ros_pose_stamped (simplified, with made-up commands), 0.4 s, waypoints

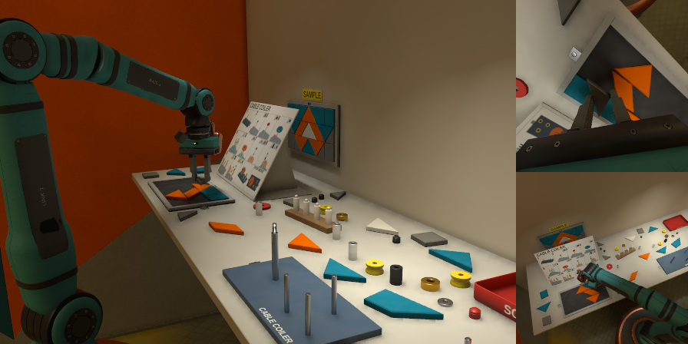R 534 106 71, 0 -1 -100, -53 85 0, 30. Camera -245 -1051 389, 64 74 -22, 75 -66 -3
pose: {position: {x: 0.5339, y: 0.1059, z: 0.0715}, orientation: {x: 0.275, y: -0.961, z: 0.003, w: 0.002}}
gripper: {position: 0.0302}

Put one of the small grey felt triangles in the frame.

pose: {position: {x: 0.5630, y: 0.2396, z: 0.0708}, orientation: {x: 0.247, y: -0.969, z: -0.003, w: -0.001}}
gripper: {position: 0.0256}
